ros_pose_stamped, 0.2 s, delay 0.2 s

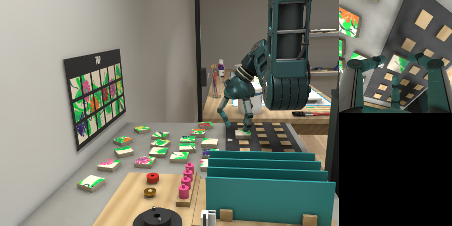R 168 -237 55, 0 -1 -100, -100 6 0, 61, tips 0 -34 151, 35 20 152, -35 20 152. Base. Camera 206 714 366, 20 -94 -27, -98 -19 -5
pose: {position: {x: 0.1681, y: -0.2374, z: 0.0548}, orientation: {x: 0.686, y: -0.728, z: 0.003, w: 0.003}}
gripper: {position: 0.0605}
thumb: {thumb_x: 0.0000, thumb_y: -0.0344, thumb_z: 0.1506}
index: {index_x: 0.0352, index_y: 0.0203, index_z: 0.1521}
middle: {middle_x: -0.0352, middle_y: 0.0203, middle_z: 0.1521}
base: {forward: 0.0000, left: 0.0000, turn_left: 0.000}

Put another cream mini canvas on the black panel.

pose: {position: {x: 0.2420, y: -0.3106, z: 0.0614}, orientation: {x: 0.504, y: -0.864, z: 0.000, w: -0.001}}
gripper: {position: 0.0640}
thumb: {thumb_x: 0.0000, thumb_y: -0.0396, thumb_z: 0.1516}
index: {index_x: 0.0352, index_y: 0.0204, index_z: 0.1523}
middle: {middle_x: -0.0351, middle_y: 0.0203, middle_z: 0.1522}
